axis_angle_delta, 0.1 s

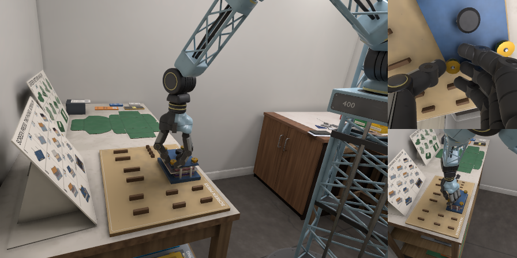R 607 -399 94, 1 0 -100, -80 60 -1, 20, tips 0 -22 176, 30 17 177, 0 22 178, -30 14 177. Camera 1022 241 472, -58 -75 -32, -81 58 9

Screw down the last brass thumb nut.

position: -0.1 0.1 0.0; rotation: 0.00 0.00 -1.00 20.2; gripper: 0.6; thumb: 0.0 0.6 -0.2; index: 0.0 0.0 0.0; middle: 0.0 -0.6 -0.2; ring: 0.0 0.0 0.0
